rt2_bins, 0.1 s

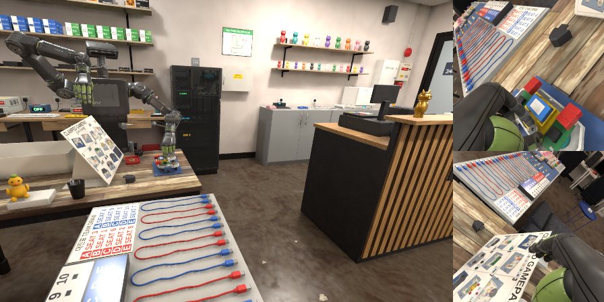R 424 -44 1106, 0 0 -100, 100 0 0, 96, tips 15 -12 123, 21 106 124, 4 106 125, -13 107 122, -28 104 102. L 564 310 805, -1 0 -100, -93 37 1, 2, tips 19 -35 124, 16 -60 125, 6 -44 71, -10 -40 63, -22 -39 57. Base. Camera 1747 137 1244, -86 40 -32, 41 91 4

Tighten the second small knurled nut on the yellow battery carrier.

0 128 128 128 128 128 128 0 128 128 128 128 128 128 128 128 128 128 128 128 128 128 128 128 128 128 128 128 128 242 128 128 128 128 128 128 128 128 128 128 128 128 128 128 128 128 128 128
